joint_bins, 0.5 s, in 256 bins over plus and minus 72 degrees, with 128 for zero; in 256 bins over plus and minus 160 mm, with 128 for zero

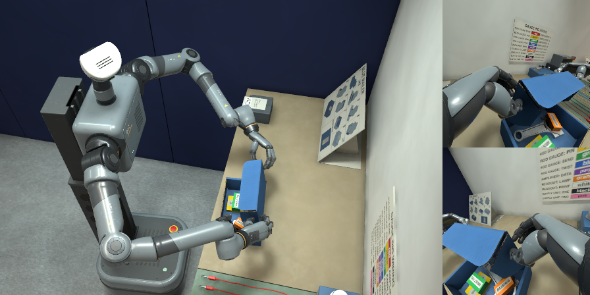R joints 29 72 -39 100 120 -31 9, 599 -213 997, -8 78 -62, 99 14 4, 19, tips 16 33 121, 25 66 123, 6 72 124, -15 71 121. L joints 42 60 -61 108 70 -12 51, 593 36 998, -7 -77 -64, -96 23 -18, 18, tips 17 -37 120, 26 -71 124, 6 -70 123, -15 -75 121. Torso joints 728. Base. Camera 603 -1049 2406, -9 63 -77, 99 12 -2

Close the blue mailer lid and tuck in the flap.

115 130 135 136 133 138 111 138 128 111 129 129 136 129 128 133 128 127 136 128 100 119 144 131 91 140 125 61 127 136 131 129 125 129 128 128 129 128 133 128 129 128 128 128
